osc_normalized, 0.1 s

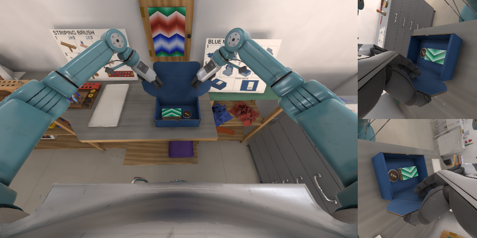R 582 -114 181, 41 0 -91, -42 89 -19, 50, tips 14 14 124, 22 80 126, 4 79 126. L 578 137 181, 41 1 -91, 39 90 19, 49, tips 15 -14 125, 21 -78 126, 5 -78 125. Base. Head 0 57. Camera 114 0 583, 54 0 -84, 0 -100 0

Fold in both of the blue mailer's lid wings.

[-0.019, 0.012, 0.011, 0.078, 0.001, -0.171, 0.05, -0.001, -0.013, 0.000, 0.000, -0.010, -0.003, 0.000, 0.000, 0.000, -0.023, -0.014, 0.012, -0.077, -0.007, 0.173, 0.05, -0.001, 0.012, 0.000, 0.000, 0.012, 0.000, -0.003, 0.007, 0.000, 0.000, 0.000, 0.000, 0.000, 0.000]
